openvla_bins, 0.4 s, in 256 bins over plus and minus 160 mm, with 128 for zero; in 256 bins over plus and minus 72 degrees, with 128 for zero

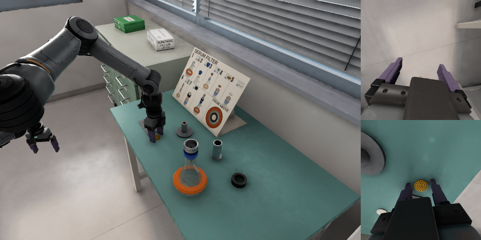R -110 74 1079, 1 78 62, -52 53 -67, 50. L -675 148 1176, 1 78 62, 100 -5 5, 94. Base. Camera 1478, -1 -78 -62

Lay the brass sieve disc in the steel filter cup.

128 128 128 128 128 128 81 128 128 128 128 128 128 255 128 128 128
